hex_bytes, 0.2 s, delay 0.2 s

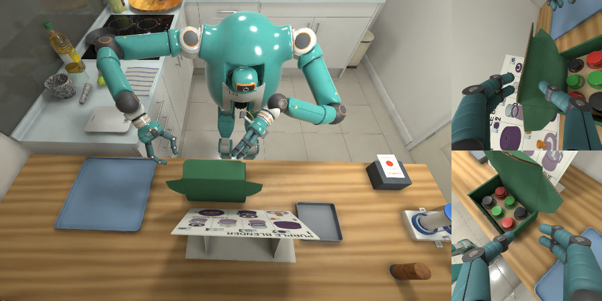R -230 673 403, 45 79 -41, -67 0 -74, 40, tips 0 -29 146, 12 28 147, -12 28 147. L 29 614 378, -65 32 -69, -12 85 51, 40, tips 0 29 145, 12 -28 147, -12 -28 147. Base. Camera 882, -1 85 53, 100 1 0

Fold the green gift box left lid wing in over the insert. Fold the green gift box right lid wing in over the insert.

87D8C381E8248007FCB018008008008008008008008008006CF7C97597066F25ADAE8800800800800800800800800800800800800
